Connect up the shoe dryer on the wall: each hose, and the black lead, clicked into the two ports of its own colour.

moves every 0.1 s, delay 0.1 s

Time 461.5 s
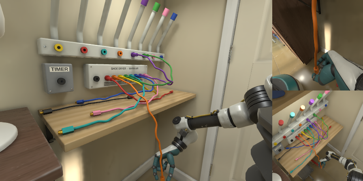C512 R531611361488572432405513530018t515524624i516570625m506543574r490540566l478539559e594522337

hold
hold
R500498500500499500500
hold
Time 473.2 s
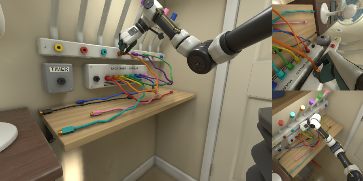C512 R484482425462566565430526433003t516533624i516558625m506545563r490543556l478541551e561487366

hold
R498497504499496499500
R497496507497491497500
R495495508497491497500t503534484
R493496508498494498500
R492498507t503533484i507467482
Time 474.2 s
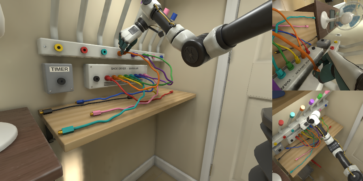C512 R483481426458570558439526425003t517533624i516558625m506545563r490543556l478541551e555482366

hold
hold
hold
R493500506501498501500t503537481i508463478
R492500506502497502500t503538480i508462477
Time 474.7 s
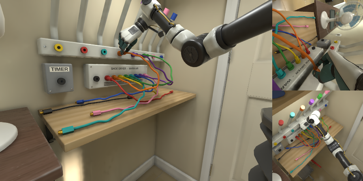C512 R483481426457570557440526424003t517534623i516559625m506545563r490543556l478541551e555481366

R492500506501497502500
R494499506501498502500i508461476
hold
hold
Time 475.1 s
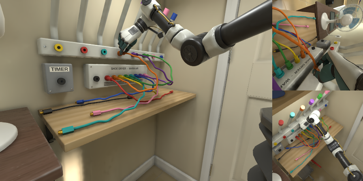C512 R483481427455569556442525422001t519536622i516561626m506545563r490543556l478541551e554481366

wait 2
R496500502t501527487i506467484
R498501500t500510497i502488496
R500501499t500499500i500501500
R501500497501500500500t500497500i500503500
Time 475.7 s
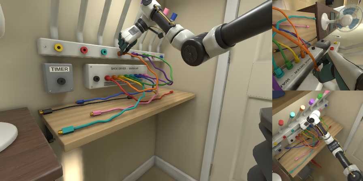C512 R483481427454569557442526423003t519535623i516562626m506545563r490543556l478541551e556481366

R503497493t500496500i499504500
R506491487500501500500i500503500
R512482476496504501500
R516479466492508501500
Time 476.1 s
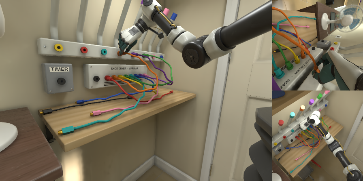C512 R484480424455569557441526423010t519531623i516566626m506545563r490543556l478541551e560483367

R512485457487511500500m500500501
R505496455485513500500t498499501i499500500m500499505r500498504l501498502
R497505457484514500500t497498501m500498507r500499503l500498505
R494510460484515500500t497498501m500498505r500498507
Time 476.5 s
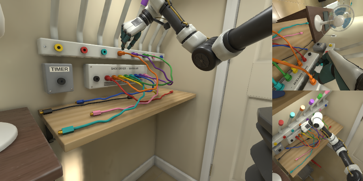C512 R487477407464578551429512431010t517530624i515566626m506544567r490541559l479540553e569486368

R492512464483515501500t498498501m500498504
R491513466484515501500m500499503r500500504l501500502
R491513468484515501500m500500502r500500502l501500502
R491513469484515500500m500501502r500500502
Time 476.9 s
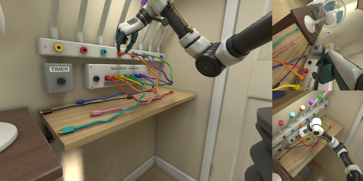C512 R484483395471587540417498445011t516528625i515567626m506542571r490541564l479539557e570492365

R492514470484515500500l500500502
R492514472484515501500m500501502
R492514473484515501500l500500502
R492514475484515501500
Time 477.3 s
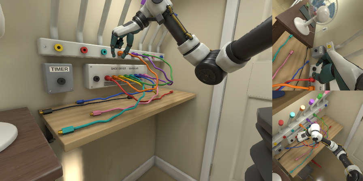C512 R481488385476593528409489461012t516528625i515567626m506543573r490540566l478539559e568498361

R491514475485515501500m500501501
R491515476485515501500
R491515476484514501500
R492515477484514501500
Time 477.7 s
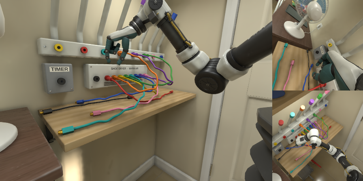C512 R478494376479597513403481482012t516528625i515567626m506544574r490540566l478539560e566506355

R492514477484514501500
R493515477484514501500
R492515477484514501500
R492516478484514501500
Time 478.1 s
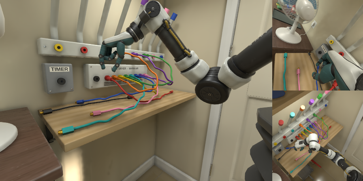C512 R475500367478598496402478504012t516528625i515567626m506544574r490540566l478539560e564513348

R492515478484513501500
R493516478483513501500
R492516477483514501500
R492517477483514501500
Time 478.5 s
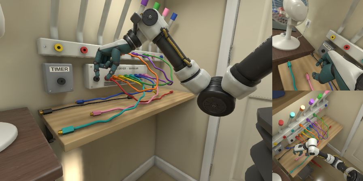C512 R471508358474594478406481528012t516528625i515567626m506544574r490540566l478539560e562520340

R491518476484514501500
R492520475484513501500
R491521474484513501500
R491522473483514501500
